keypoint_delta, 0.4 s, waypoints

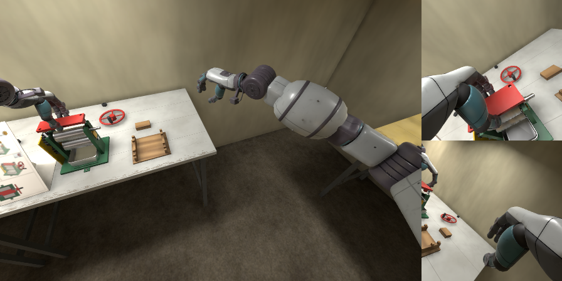R -17 396 629, -40 85 36, -61 -53 58, 38, tips 21 29 153, 33 88 155, 9 87 154. L -601 441 504, -1 100 1, 34 1 -94, 51, tips 22 -23 153, 33 -94 155, 9 -94 154. Base. Head 0 48. Camera 659, 0 74 67, 100 0 0

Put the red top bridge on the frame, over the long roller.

R500500500504502497498497502t500500500 L500509501494500513504501485t504459488i498523495m499520494 B500500500
